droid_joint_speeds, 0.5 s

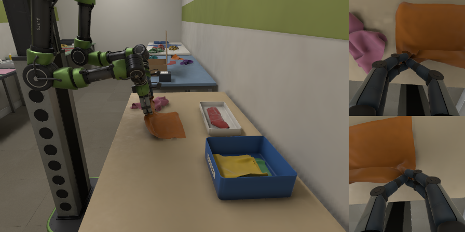R joints -5 -20 120 39 -87 93, 366 -128 131, 17 0 -98, 1 -100 0, 0, tips 0 -6 145, 12 4 146, -12 2 145. L joints -11 -21 120 37 -83 99, 360 104 131, 17 0 -99, 1 -100 0, 0, tips 0 6 144, 12 -5 146, -12 -3 145. Torso joints 732. Base. Camera 438 -1074 524, 5 91 -40, 100 -5 0

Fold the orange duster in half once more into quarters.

[0.00, 0.07, -0.21, 0.03, 0.27, -0.29, 1.00, 0.000, 0.000, 0.000, 0.000, 0.000, 0.000, 0.000, 0.000, 0.000, 0.02, 0.01, -0.17, 0.01, 0.35, -0.25, 1.00, 0.000, 0.000, 0.000, 0.000, 0.000, 0.000, 0.000, 0.000, 0.000, 0.000, 0.000, 0.000, 0.000]
